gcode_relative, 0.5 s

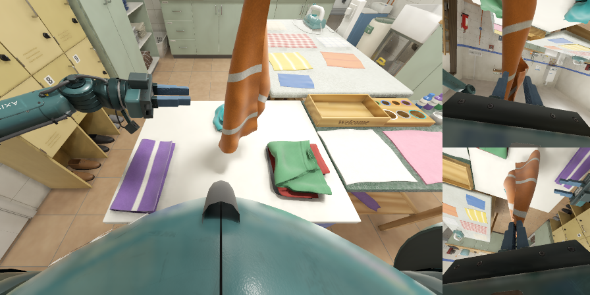R 459 -69 1345, 47 4 -88, -47 86 -21, 4. L 450 89 1103, 22 -96 -17, 98 22 0, 32. Base. Head 0 52. Camera 105 0 1335, 62 0 -78, 0 -100 0

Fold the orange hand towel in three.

T1 G91 G1 X3.2 Y0.2 Z1.4 A4.6 B1.0 C-9.2 S0.0
T2 G91 G1 X8.4 Y-10.7 Z7.4 A-0.4 B0.0 C5.0 S32.1
